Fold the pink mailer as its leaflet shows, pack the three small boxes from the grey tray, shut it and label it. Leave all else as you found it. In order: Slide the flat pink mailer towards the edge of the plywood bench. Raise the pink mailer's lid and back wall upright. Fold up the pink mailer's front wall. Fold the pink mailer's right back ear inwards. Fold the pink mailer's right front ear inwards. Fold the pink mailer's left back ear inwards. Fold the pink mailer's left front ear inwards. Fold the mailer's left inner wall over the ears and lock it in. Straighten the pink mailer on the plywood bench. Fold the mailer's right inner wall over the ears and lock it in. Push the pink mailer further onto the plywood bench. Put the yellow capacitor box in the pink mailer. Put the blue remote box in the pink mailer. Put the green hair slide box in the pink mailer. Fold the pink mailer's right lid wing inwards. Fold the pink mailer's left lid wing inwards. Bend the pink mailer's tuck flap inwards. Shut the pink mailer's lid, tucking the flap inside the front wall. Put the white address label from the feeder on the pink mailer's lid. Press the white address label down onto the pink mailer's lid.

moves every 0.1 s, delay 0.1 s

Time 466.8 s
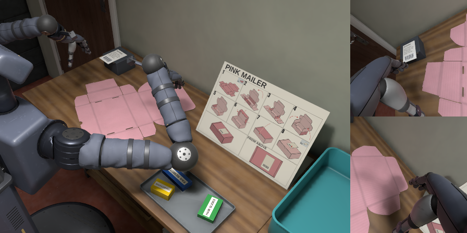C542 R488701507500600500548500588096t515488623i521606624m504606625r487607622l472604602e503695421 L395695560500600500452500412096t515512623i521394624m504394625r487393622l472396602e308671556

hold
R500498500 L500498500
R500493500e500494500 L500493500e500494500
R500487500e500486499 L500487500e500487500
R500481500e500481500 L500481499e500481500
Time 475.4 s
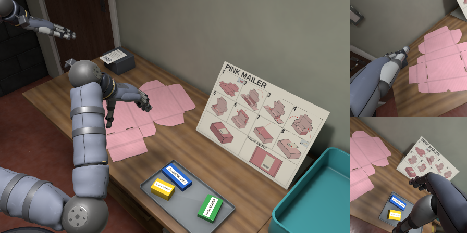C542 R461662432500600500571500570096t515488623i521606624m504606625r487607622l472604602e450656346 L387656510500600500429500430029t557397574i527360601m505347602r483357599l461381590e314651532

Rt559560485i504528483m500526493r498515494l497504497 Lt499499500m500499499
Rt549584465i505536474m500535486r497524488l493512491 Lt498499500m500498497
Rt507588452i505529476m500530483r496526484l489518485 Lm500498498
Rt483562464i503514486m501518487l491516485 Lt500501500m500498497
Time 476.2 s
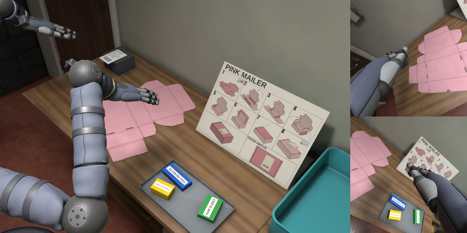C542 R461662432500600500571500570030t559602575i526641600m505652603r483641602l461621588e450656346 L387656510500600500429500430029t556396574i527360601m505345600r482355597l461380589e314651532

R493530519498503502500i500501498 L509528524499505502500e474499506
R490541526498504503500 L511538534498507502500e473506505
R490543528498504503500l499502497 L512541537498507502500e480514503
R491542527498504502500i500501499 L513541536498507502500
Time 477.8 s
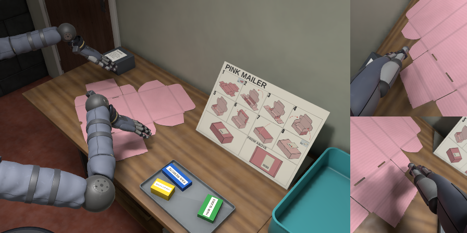C542 R447728468485598490583518553030t556604575i527644597m505653602r483645597l461621588e446684379 L406720564484598493409483463028t556396574i527360601m505346602r482355597l461380589e317670528

R499509500 L502533505501501500500
L500523501
L500509500
hold
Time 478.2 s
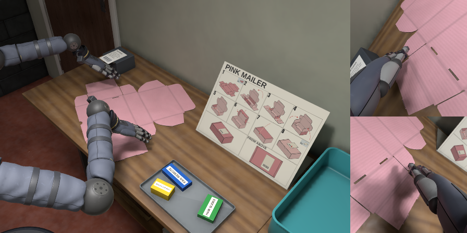C542 R447732468485598491583517553030t556604575i527644597m505653602r483645597l461621588e445686379 L407731566483598493408482464028t556396574i527360601m505346602r482355597l461380589e322674525

hold
hold
L500500500
R500502500 L500503500
R500511500 L499511500
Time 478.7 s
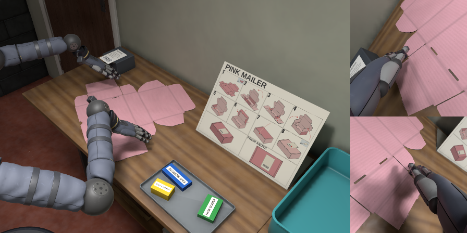C542 R447732468485599491583517553030t556604575i527644597m505653602r483645597l460621588e445686379 L407731566484598494408483464028t556396574i527360601m505346602r482355597l461380589e322675525

R499519500 L499518500
R499520499 L499520500
R499517500 L499518500
R498514500 L499514499
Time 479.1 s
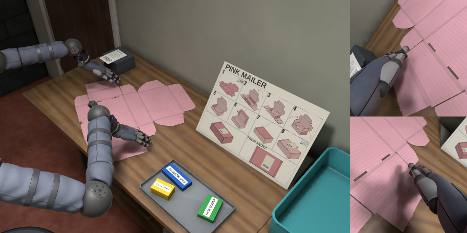C542 R447738468485598491583517553030t556604575i527644597m505653602r483645597l460621588e443689378 L407738566484598494408482464028t556396574i527360601m505346602r482355597l461380589e323677523

R498510499 L499510499
R499506499 Lm500501501
Li500497496
Rm500497504 Li500497496m500502503
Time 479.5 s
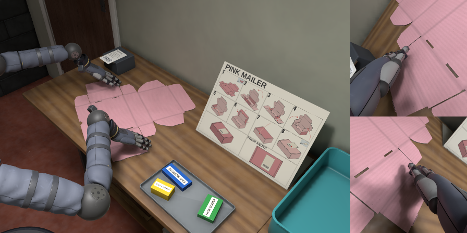C542 R447742468486599492583516553031t556604575i527644597m504656599r483645597l460621588e442691378 L406742566485599494408484464029t556396574i527359600m504345600r482355597l461380589e323679522

Rm500496504 Li500497495
R499502497498499501500m500496505 L496503497m500503503
R496502490498494502500m500496505 L489503490499497502500i501497495m500501502
R492501484499490502500m500495506 L480503482499495502500i501498496
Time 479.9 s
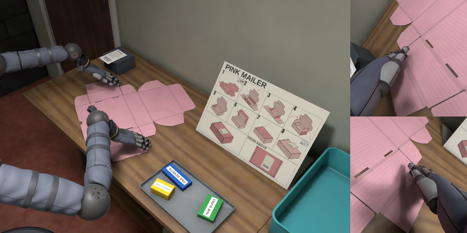C542 R447742468487599492583515553031t556604575i527644597m505656599r483645597l460621588e442691378 L406742566485599495408484464030t556396574i526358599m504344600r482355597l461380589e322680523

R490500480499488501500 L476502478499495502500i501498496m500504505e464504509
R489500480499488501500m500494507e504492478 L476501478499494501500i501498496m500506507e466501508
R490501481499488502500m500494506 L476501479499494501500i501498495m500506506
R491500481499488502500 L476502479499494502500i501499496m501505505
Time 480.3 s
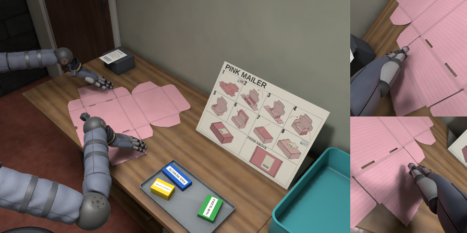C542 R443742460489599489573515566031t556604575i527644597m504654601r483645597l460621587e444689369 L398742557486599493411485456030t556396574i527357598m504345600r482355597l461380588e307682526

R490500480499487501500 L476502478499494502500i500500498
R490500480498488501500m501495505 L477501478498494502500i500500501m501505505
R491501483498491502500m501495505 L477501479498494502500
R492501487499494502500 L477501479499494502500i500501503m500505505
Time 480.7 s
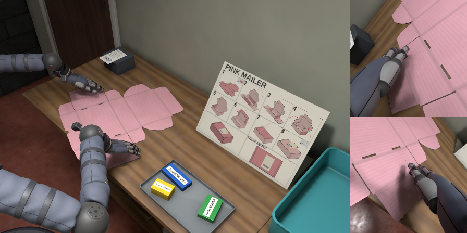C542 R440741453491599488562516577030t556604575i527644597m504652603r483645597l460621587e445686360 L389742549487599492415485450030t556396574i527356594m504346601r482355597l461380588e295683527

R492501491 L476502479499495501500i500501501m500505506
R492501492m501496505l500500499 L476502479499495501500m500505506
R493502492 L476501479499494502500i500499498
R494502493m501497504 L477501478499494502500i500499498m500504504
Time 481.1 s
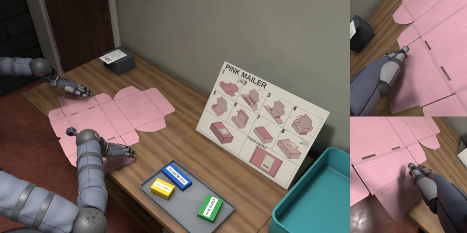C542 R436741448491599487556516581029t556604575i527644597m504651604r483645597l460621587e444684355 L379741540488599491420485442028t556396574i527358599m505347602r482355597l461379588e284683527

Rm500498503l500500499 L477501478498494502500i500498497
L477501479498494501500m500503503
Rm500498502l500503497 L477501479499494501500e482495498
L478501480499495502500m499503504e484494499
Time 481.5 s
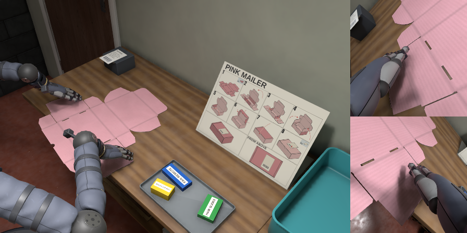C542 R435741447490599487556516581030t556604575i527644597m504653603r483645597l461618591e444684354 L369741530488599489425484435027t556396574i527359600m505348603r482355597l461379588e276682525

L482501483499496502500
Rm501498502l499502497 L486501487m499502503
Rm501497503l499502497 L488501489499499501500m499502502
L491501491m500502502
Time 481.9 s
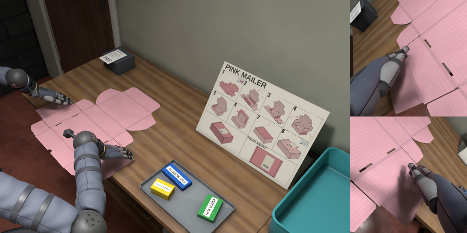C542 R435741447490599487556516581030t556604575i527644597m504654602r483645597l461622587e444684354 L362741523488599489429484431028t556396574i527359600m504347603r482355597l460379588e270681525

Rm500497503 L495501495
hold
R500501500499500500500 Lm500502502
hold
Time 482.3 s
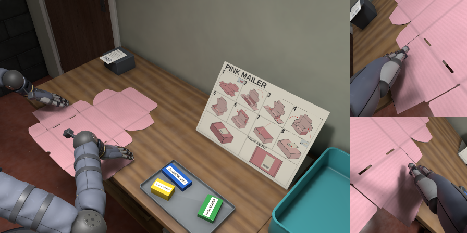C542 R435741447490599486556517581030t556604575i527644597m505653602r483645597l460622587e444684354 L359741521488599488430483431028t556396574i527359600m504347602r482355597l460379588e268680524

hold
R501488500 L500489498499501500500
R505478500500497501500 L500479495500503499500
R516481503502491500500m500501500 L500483486501508496500m500500499
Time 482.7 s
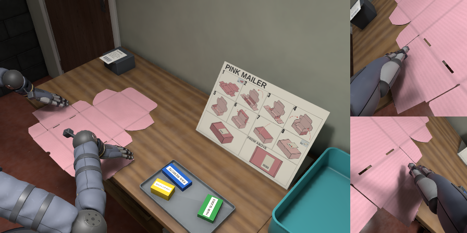C542 R435739446491599486556517581029t556604575i527644597m505652604r483645597l460622587e444684354 L359739520488599488429483431027t556396574i527359600m504348603r482355597l460379588e268680524

R526491504504485499500m500502498 L500495475501513494500m500498498
R531498505504483498500m500502498 L501503470502516493500l500498497
R532501506504482498500m500502497 L501506470502517493500
R533501506505482499500m500503496 L500506470502517493500
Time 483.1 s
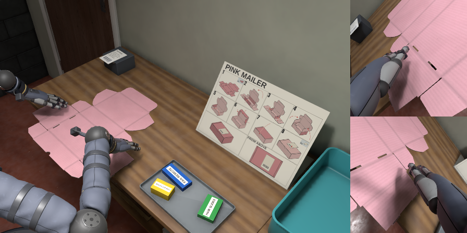C542 R445734448494599489539513591029t556604575i527644597m505651605r483645597l460622587e446679351 L359736511494599492417491444028t556396574i526359600m504347602r482355597l461379588e264678523

R532502506505482499500m500503496 L500506470502516492500
R530503507506483498500 L500507470501516492500
R528504509507483499500 L500507470501516493500
R526507511507483500500 L500506471502516493500
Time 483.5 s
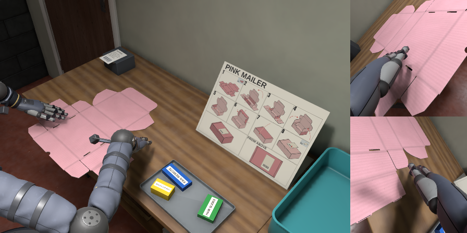C542 R459735451498600495514505599029t556604575i527644597m505651605r483645597l460622587e447677351 L360738498504600495406502467028t556396574i526359600m504347602r482355597l461379588e260679521

R523510514508483500500 L500507471502516492500
R520512515509483500500 L500507471501517492500
R520512516509483501500 L500507470501517493500
R520512516509484501500 L500506471502516493500
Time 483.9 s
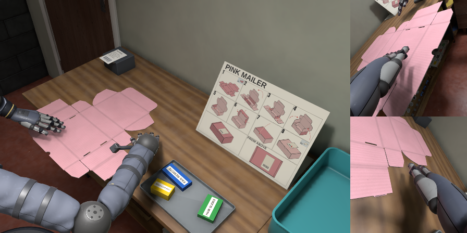C542 R469739458498600507489493599029t556604575i527644597m505651605r483645597l460622587e447681358 L360741485514599496401514492028t556396574i527359600m504347602r482355597l461379588e258682519

R519513517509484501500 L500507471502516492500e502505498
R515516517509485501500l500501498 L500510473502515492500
R511517518509487502500l500502497 L500515476501514494500
R507517516508489502500l500502498 L500519485500509497500
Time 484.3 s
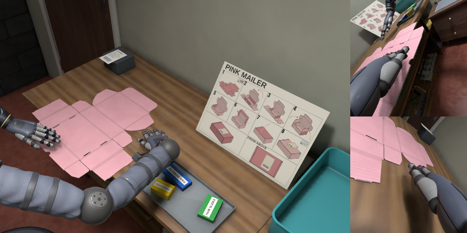C542 R476744464492598518468481593029t556604575i527644597m505651605r483645597l460622586e444687375 L361744474523597495404523513028t556396574i526359600m504347602r482355597l461379588e258684518

R503516514506492502500 L500520495
R500510507503496501500l499502497 L500519500l499498497
R498503504501499500500l499502497 L501516501500500499500
R490501513 L501514501
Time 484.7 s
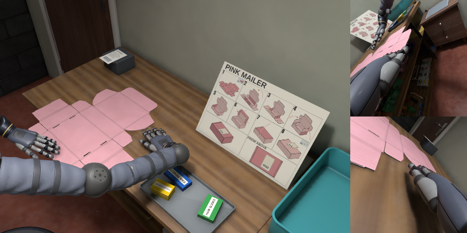C542 R478751472485595527456469584029t556604575i527644597m505651605r483645597l460623585e441688394 L361753469526596493407527524028t556396574i527359600m504346602r482355597l461379588e259689516

R479501528l500501498 L502513501
R473501535 L501508501
R473500535e494502511 L500503501
R474500532 L500500501500500501500l500497496
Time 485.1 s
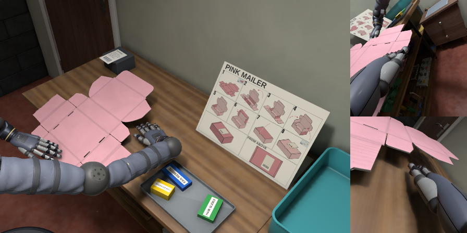C542 R470751482485595527456469584029t556604575i527644597m505651605r483645597l460622586e439690397 L362758469527596493407528524028t556396574i527359600m504347602r482355597l461379588e260691514

R476499528 L500500500r500501501l499497496
R478500524 Ll499497495
R481500520 L500499500r500501502l499498495
R488500512 L499492499l500500499
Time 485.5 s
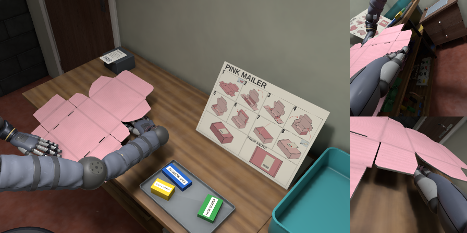C542 R459751495485595527456469584029t556604575i527644597m505651605r483645597l461622587e436691402 L362758469527596493407528524028t556396574i527359600m504347602r482355596l461378587e260691515

L499484499l500500499
L501479498500499500500
L503479498500497500500r500500499
R500500500 L509478500500494500500
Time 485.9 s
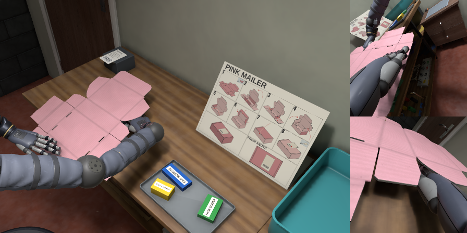C542 R456751498485595527456469584029t556604575i527644597m505651605r483645597l461622587e435691403 L362752469527596493407528523028t556396574i527359600m504347602r483356598l460377585e259689516

L517479501500491500500
L529486503500487500500
L538494505500484500500e532531492
L542498506500483500500
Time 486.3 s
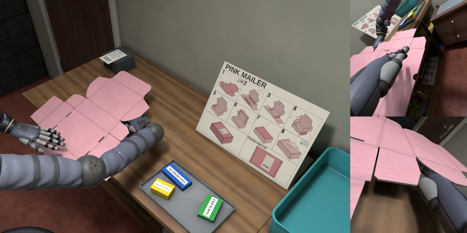C542 R456751498486595527456469584029t556604575i527644597m505651605r483645597l461622587e435691403 L369744470527596497404528511028t556396574i527359600m504347602r483355597l460377585e264694515

L543499506500483500500
L542500505500483500500
L539502505501484500500
L527509503501488499500
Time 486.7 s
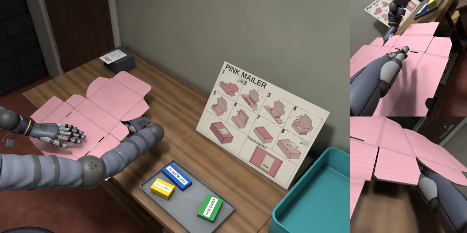C542 R456751498486595527456469584029t556604575i527644597m505651605r483645597l461622587e435691403 L388744473527596503405527485028t556396574i527359600m504347602r483355597l460377585e281708508

L514516500501493499500
L504519499501496500500
L501519498500498500500e500505492
L500520498500498500500i500498497m500501501r500501501e499505493
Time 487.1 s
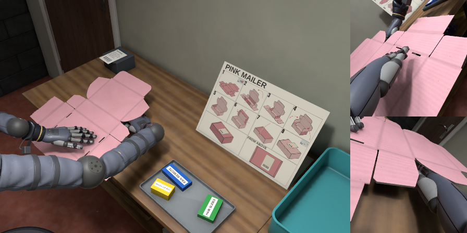C542 R456751498486595527456469584029t556604575i527644597m505651605r483645597l461622587e435691403 L396748473526596507407527474028t556396574i527359600m504346601r483355597l460377585e288715501

Rt499501500 L499522498500498501500i501498498r500501502e499505493
L499518498i501499498m501503504r500501502e500504495
Rt500501500 Li501500499m501505506
Lm501505506r500504505l500501501
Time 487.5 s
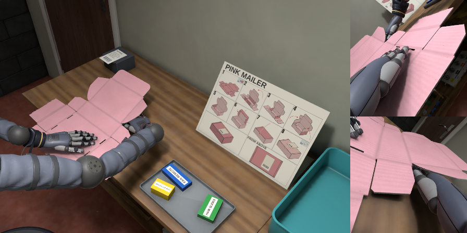C542 R456751498486595527456469584029t555604575i527644597m505651605r483645597l461622586e435691403 L396754473530595510410532471033t556396574i526354594m504342596r482351593l460377585e287717498

Rt501500499l499501498 Li501502502m502507509r501505506
R499497500500499500500t499501500l499502497 Li502503502m502507508r501505507
R492492498499494499500t500500499l499502498 Lm502507509r501506508l500501502
R483486494498489499500 Li502503502m502508509r501508509
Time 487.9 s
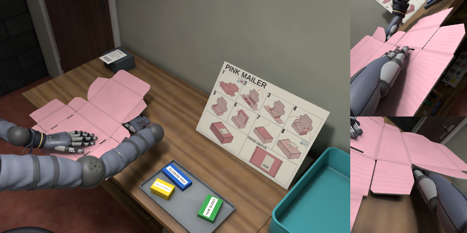C542 R456751498486595528455469584029t556604575i527644597m505651605r483645597l460622587e435691403 L396754473531595510410533471033t556396574i526354594m504342597r482352593l460377585e287717498

R479483490498486499500t503499499 Li502502501m502508509l500500501
R478484486498486499500l500501498e510495488 Li502501499m502509510r501507508l500499499
R477491483497488498500t508498499l500500499e509497482 Li502500499r501505505
R478497480498491498500t509498500l500499501e508501477 Li502499497m503509509l500498498
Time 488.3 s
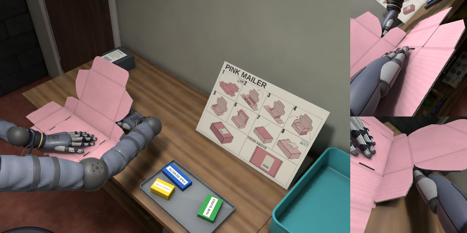C542 R450744495483596524443471577027t549606574i527644597m505652605r483645597l460624584e438689399 L396754473531594510410533471030t556396574i527356596m504345600r482355597l460377586e287717498

R479503478499495498500t509498500 Li502499497m503509509r501505505l500499498
R481508477 Li502498495
R482512476499502500500t507497500 L498509499i501498495m502509510
R484515478499504500500 Li501497493
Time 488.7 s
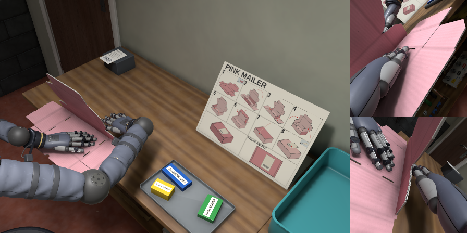C542 R440743485483596520435474571027t552606574i527644597m505652605r483645597l460623585e441691388 L396754473531594510410533471030t556396574i528355596m504346600r482355597l460377585e287717498

R487516482500504500500t509496500 Li501497493l500500501
R490515486500503500500t507497500 Li500498496m503510511r501506506
R493513491t510496502 Li499502503m503511511
R495512494499499498500t512495503 Li498505508m502511511
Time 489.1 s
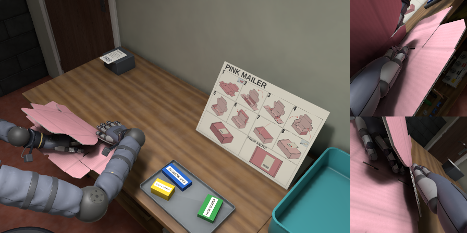C542 R435747479482596521441473576026t548607572i527644597m505652605r483645597l460623585e440694378 L396754473531594511410533471032t556396574i529352589m504345600r483355597l460376585e287717498

Rt513494503 Li499504507
Rt515493503 Li499502503r500506506
Rt516492503 Lm502511511
Rt517491503 Li500500499
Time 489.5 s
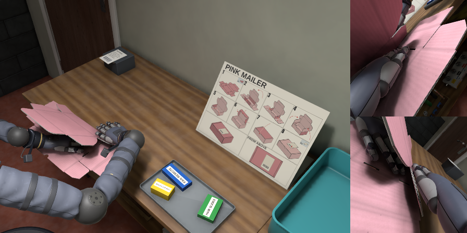C542 R435747478481596521442472577025t548607572i527644597m505652605r483645597l460623585e440694377 L396754473532594511410533471030t556396574i527355596m505346601r483356598l460377585e287717498

Rt518491504 Li500500499
Rt519490504 Lm501510510r500505506
Rt518490504
Rt518490504 Lm501510510r499505505
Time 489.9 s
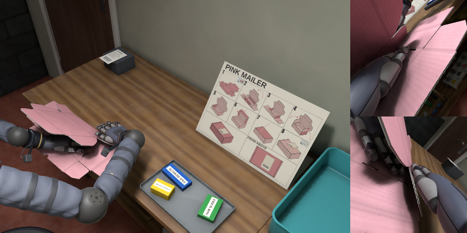C542 R435747478481596521442472577027t550606573i527644597m505652604r483645597l460623585e440694377 L396754473532594511410534471029t556396574i527357597m505347602r483357598l460377585e287717498

Rt517490504 Li500499498r499504504
R497510497t518490504 Li500499498r499503503
R502505503500495496500t518490504 Li500499497
R508498510500493496500t518490504 Li500499497
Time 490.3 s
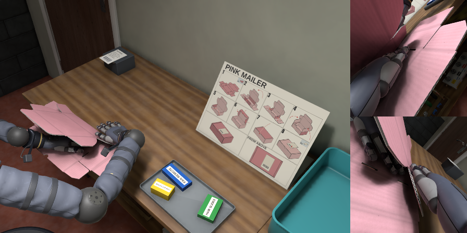C542 R435747479481596521443472577028t551605574i527644597m505652604r483645597l460623585e440694378 L396754473532594511410534471029t556396574i527357598m505347602r483356599l460377585e287717498

R514494516500494496500t516490503 Li500499496m501509510r499503503
R518493518501495497500t513491503 Li500498496r499502503
R521495519501498498500t509493501 Li500498495
R524499518501502499500t504496500 L499508501i500500499
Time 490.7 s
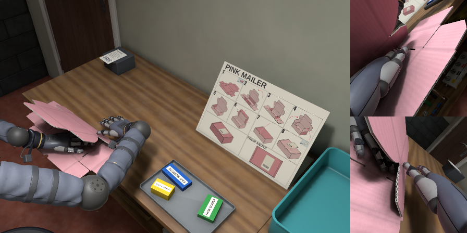C542 R439744484482596519437474573035t566598577i527644597m505652604r483645597l460623585e440692388 L396754472532594511410533471030t556396574i527356596m505346601r482356598l460377585e287717498

R529504512501505500500 L499501501i500502503m501511511r499505505
R534506502501507500500t498501500 L499493502r500506506
R538502486500508499500t490508497e507493493 L494485507498502506500i500502504m501511510
R538498472500508499500t487508498e511493478 L486479513498504506500i500500501m500508508r500501501
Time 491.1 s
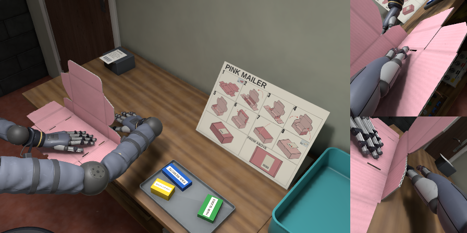C542 R452744490483596521441473576039t570594578i527644597m505652604r483645597l460623585e439690397 L396752473529595510409531471028t556396574i527356595m505349605r482358601l460377585e287717499

R538496466500509499500t493506497e512495474 L477477520498507506500m499506505r500496496
R535496466499509500500t492504499 L470478526498509506500m499494495r500495495
R524494462499509500500 L468479530498510506500m499493493r500496496
R510492458500510500500t496502500 L468478530499510506500m499492492
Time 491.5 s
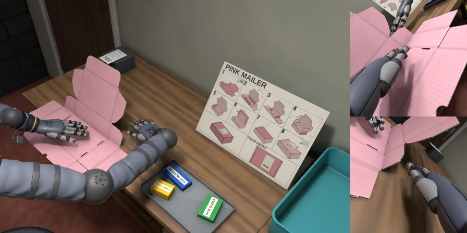C542 R467743478486596523450473582031t560602575i527644597m505652604r483645597l460623585e443687386 L388744479523597506406524478024t556396574i527356597m505358613r482358601l460377585e280705511

R495490454500511499500 L468478529499509506500m500495494r500499499
R484488453500512500500 L470480526499508505500
R479488454500511500500e495483431 L482488516499505503500
R478488455500511500500t501500500 L494496506499502501500m500499499
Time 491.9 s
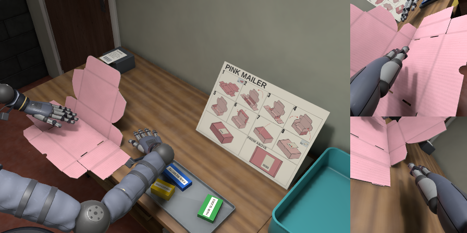C542 R470739460491597524464474590029t556604575i527644597m505652604r483645597l460623585e444686358 L374735492516599502402516491029t556396574i527356596m504348604r482355598l460377585e266685521

R478489455500511501500 Lr500501500
R480489458500510501500t501500500
R487493474t499500500
Lr500499499
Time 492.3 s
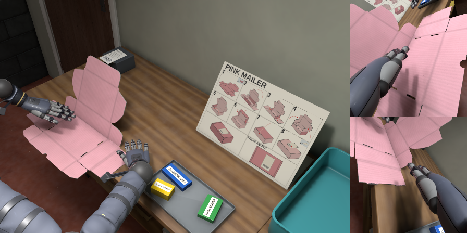C542 R460734437495597525482474595030t557603575i527644597m505652604r483645597l460623585e440674332 L371732495514599501401514494029t556396574i527356596m505347602r482356598l460377585e265683522

R500501501
hold
hold
hold
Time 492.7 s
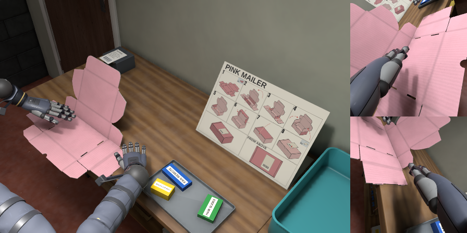C542 R459733436495597525482474595029t556603575i527644597m505652604r483645597l460623585e439672330 L371733495514599501401514494029t556396574i527356596m505347602r482355597l460377585e265683522

R500500500500501500500
R500500500 L500501500
R500500499500500500500m500502498
L499500499
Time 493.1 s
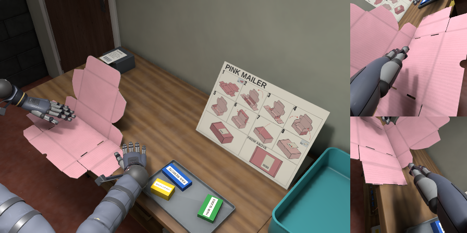C542 R458733436495597525483474595029t556603575i527644597m505652604r483645597l460623585e439672330 L371733495514599501401514494029t556396574i527356596m505347602r482355597l460377585e265683522

hold
Rm500502497
B496500501
Rm500501499 B484500505
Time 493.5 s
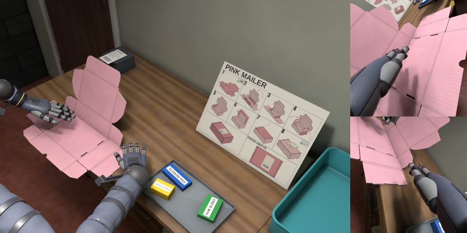C542 R458733435495597525483474595030t556603575i527644597m505654602r483645597l460623585e439672330 L371733495514599501401514494029t556396574i527356596m505347602r482355597l460377585e265683522

Rm500499501 B469500510
B456499515
B449499518
B447499517
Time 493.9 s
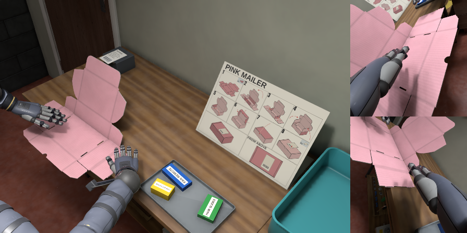C542 R449733430494597525481474595030t556603575i527644597m505654602r483645597l460623585e432672324 L361733488514599501401514492029t556396574i527356596m505347602r482355597l460377585e253683512

B453499514
B464499511
B479500506
hold
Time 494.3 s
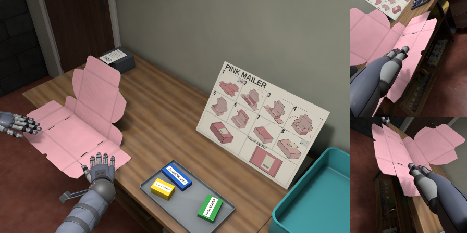C542 R433732421494597525476474594030t556603575i527644597m505654602r483645597l460623585e421672315 L341732474514599502402514487029t556396574i527356596m505347602r482355597l460377585e234683494

hold
hold
hold
hold
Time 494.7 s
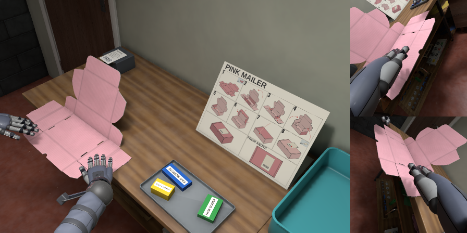C542 R432733421493597525476474594030t556603575i527644597m505654602r483645597l460623585e420672314 L341733474514599502402514487029t556396574i527356596m505347602r482355597l460377585e233683493

hold
hold
hold
hold
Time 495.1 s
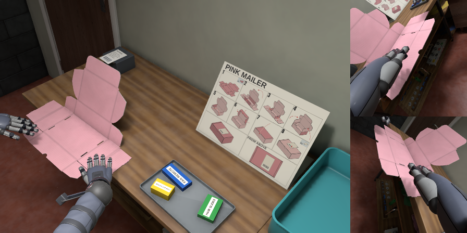C542 R432733421494597525476474594030t556603575i527644597m505654602r483645597l460623585e420672314 L341733474514599502402514487029t556396574i527356596m505347602r482355597l460377585e233683493

hold
Lt502501501i500502502l499498497
Lt517516510i499509510m500505506r500507507l500500499
Lt522544527i498520518m501520515r502543523l502517513
